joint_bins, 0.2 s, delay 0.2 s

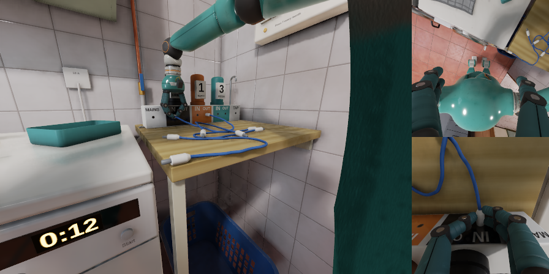R joints -45 143 55 57 124 -75 -67, 596 -453 904, 8 -3 -100, 34 94 0, 7, tips 0 -13 144, 12 10 146, -12 12 146. L joints 167 43 -71 79 -40 115 -1, 302 -5 1259, 0 0 -100, 0 -100 0, 126, tips 0 75 145, 12 -74 147, -12 -74 147. Torso joints 374. Base. Camera 149 -74 947, 58 -78 -24, -80 -60 0

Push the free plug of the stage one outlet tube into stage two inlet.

128 128 128 129 128 128 128 0 128 128 128 128 128 128 128 128 128 128 128 128 128 128 128 128 255 128 128 128 128 128 128 128 128 128 128 128 128 128
